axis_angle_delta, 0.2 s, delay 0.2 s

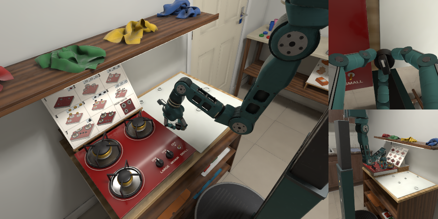R 403 91 122, -6 -21 -98, -52 -83 21, 29, tips 0 -21 152, 20 12 152, -20 12 152. Base. Camera -42 585 834, 55 -50 -67, -71 -70 -6

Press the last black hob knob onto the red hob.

position: -5.8 5.9 0.8; rotation: 0.56 -0.28 -0.78 15.8; gripper: 1.4; thumb: 0.0 1.0 -0.4; index: -1.3 -0.8 -0.6; middle: 1.3 -0.7 -0.6
base: 0.0 0.0 0.0
